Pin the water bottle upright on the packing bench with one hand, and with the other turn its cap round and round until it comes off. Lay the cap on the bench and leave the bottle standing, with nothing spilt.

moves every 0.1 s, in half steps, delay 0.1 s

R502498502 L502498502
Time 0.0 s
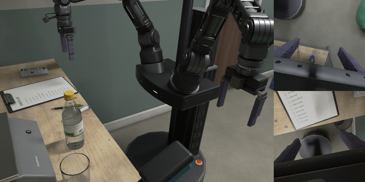C530 R418607524500600500449500586110e485534575 L584608402500600500551500414110e588527485

R502492502 L502492502
R502480502e500482500 L502478502e500482500
R502464502e500464500 L502464502e500464500
R502454502e500456500 L502456502e500456500
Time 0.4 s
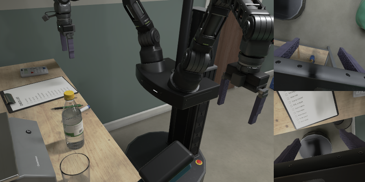C530 R418603523500600500449500586110e485531575 L584603402500600500551500414110e588523486

R502458502e500458500 L501458504e500458500
R500468502e500462500 L500466502e500462500
R499484504
L502496502
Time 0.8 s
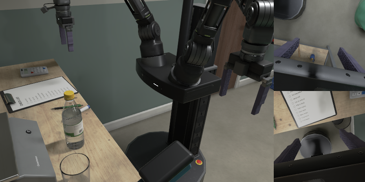C530 R418596524500600500449500586110e485523575 L584597402500600500551500414110e588515485

hold
hold
hold
R503500495498498502500 L495496505498506500460
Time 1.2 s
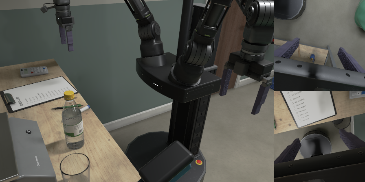C530 R418596523500600500448500586110e485523575 L584597402500600500551500414110e588516485

R503504484495496505500 L484492507498512500460
R504510470490494508500 L469486510498522500460
R503514454485492511500 L455482511498534500500
R507520434483488515500 L438478516498548502460
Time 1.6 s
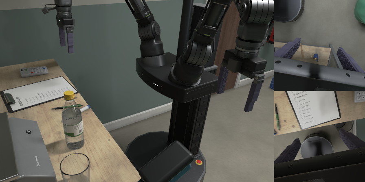C530 R419599517495600493445503583110e486523576 L578594403501600499536498407096e588515488

R511522417478484518500 L420476520496558501464
R516524403473482521500 L405472523496568499500
R522524394469482522500 L395470525494576499500
R527522389468484524500 L390472526494580499500
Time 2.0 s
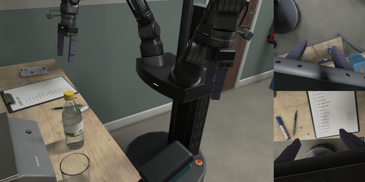C530 R422605496482595474434508574110e489521575 L557589408500600495486495401060e589515489

R530518392468484524500 L390472526494580499500
R534514395468484524500 L390474526496580501500
R539510398468484524500 L388478528496578501500
R543508401469484522500 L388480526494578499500
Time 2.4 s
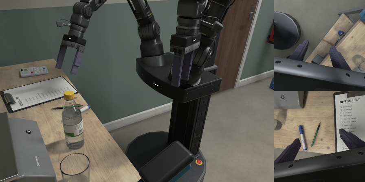C530 R429608472471582451424511564110e491521572 L533583413497600493431492428060e588516485

R546506405469486522500 L388482526492580498500
R547504410468486524500 L388484528492580500500
R548500418469488522500 L394488527494574501500
R533498448479492514500 L429492518496550501500
